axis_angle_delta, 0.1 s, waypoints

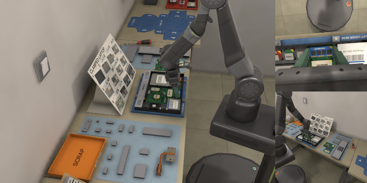R 382 11 841, -24 -8 -97, -33 94 0, 62. Base. Camera -28 1139 1744, 40 -69 -60, -87 -48 -2

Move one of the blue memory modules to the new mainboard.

position: 0.0 0.0 -0.2; rotation: 0.16 -0.34 -0.93 0.6; gripper: 5.2
base: 0.0 0.0 0.0
